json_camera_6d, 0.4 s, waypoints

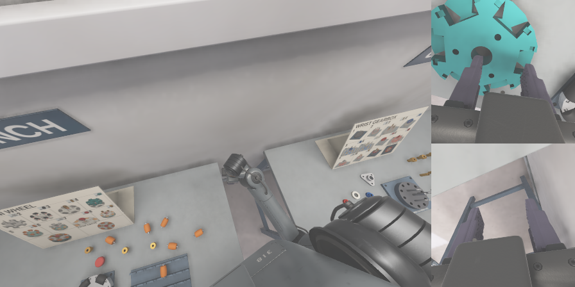R 73 167 731, 0 41 91, -4 -91 41, 56. L -709 668 538, 0 42 91, 89 -42 19, 51. Base. Camera 1694, 0 -42 -91
{"right": {"position": [0.073, 0.167, 0.731], "rotation": [-0.999, 0.034, -0.017, -0.038, -0.909, 0.414], "gripper": 0.056}, "left": {"position": [-0.709, 0.668, 0.538], "rotation": [-0.462, -0.806, 0.370, 0.887, -0.421, 0.191], "gripper": 0.051}, "base": [0.000, 0.000, 0.000]}

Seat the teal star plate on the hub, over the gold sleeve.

{"right": {"position": [0.073, 0.167, 0.731], "rotation": [-0.999, 0.034, -0.017, -0.038, -0.910, 0.414], "gripper": 0.056}, "left": {"position": [-0.709, 0.670, 0.543], "rotation": [-0.461, -0.764, 0.451, 0.887, -0.421, 0.192], "gripper": 0.051}, "base": [0.000, 0.000, -0.001]}
